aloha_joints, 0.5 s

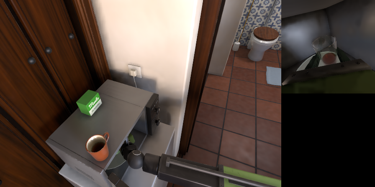R joints -53 185 -60 -41 66, 703 632 105, 91 26 -34, 28 -96 0, 61. Torso joints 541. Camera 166 594 853, 70 -18 -69, -33 -94 -8
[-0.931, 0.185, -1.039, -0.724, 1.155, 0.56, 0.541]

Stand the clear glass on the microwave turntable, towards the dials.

[-0.928, 0.187, -1.005, -0.728, 1.128, 0.43, 0.539]
